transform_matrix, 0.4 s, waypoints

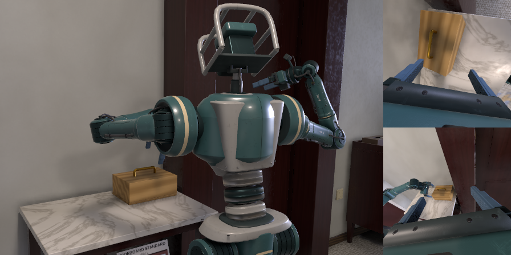R 293 -322 537, 82 46 -35, 45 -89 -10, 110. L 536 63 232, 41 -2 -91, -91 -11 -41, 110. Base. Camera -924 697 582, 86 -48 -14, -49 -87 2
right matrix: 0.353 0.453 0.819 0.293 0.079 -0.887 0.456 -0.322 0.932 -0.096 -0.348 0.537; gripper: 0.110
left matrix: 0.089 -0.906 0.414 0.536 -0.994 -0.105 -0.017 0.063 0.059 -0.410 -0.910 0.232; gripper: 0.110
base: 0.000 0.000 0.000

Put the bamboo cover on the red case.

done
